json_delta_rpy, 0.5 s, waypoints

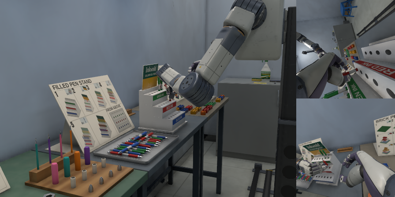R 390 -250 1072, 5 82 -57, 99 -11 -8, 30, tips 15 24 124, 24 69 126, 7 69 125, -10 40 66, -22 39 60. L 459 -50 985, 61 -59 -53, 71 71 3, 7, tips 15 -31 124, 15 -62 125, 7 -44 74, -10 -40 66, -21 -39 59. Base. Camera -65 1373 1221, 41 -89 -17, -91 -42 -1

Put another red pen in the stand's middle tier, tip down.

{"right": {"position": {"x": -0.2, "y": 0.2, "z": 0.1}, "thumb": {"thumb_x": -0.1, "thumb_y": -0.8, "thumb_z": 0.9}, "middle": {"middle_x": 0.0, "middle_y": 0.1, "middle_z": 0.0}, "ring": {"ring_x": 0.0, "ring_y": 0.1, "ring_z": -0.3}, "little": {"little_x": 0.2, "little_y": -0.1, "little_z": 0.0}}, "left": {"position": {"x": -15.3, "y": 92.1, "z": 11.9}, "rotation": {"roll": -1.2, "pitch": 5.2, "yaw": 31.8}, "grip": 0.08, "thumb": {"thumb_x": 0.0, "thumb_y": 0.6, "thumb_z": 0.4}, "index": {"index_x": -0.2, "index_y": -0.4, "index_z": 0.0}, "middle": {"middle_x": 0.0, "middle_y": 0.1, "middle_z": -0.5}, "ring": {"ring_x": 0.0, "ring_y": 0.5, "ring_z": 0.3}, "little": {"little_x": 0.2, "little_y": 0.4, "little_z": 0.3}}, "base": {"forward": 0.0, "left": -0.1, "turn_left": 0.0}}
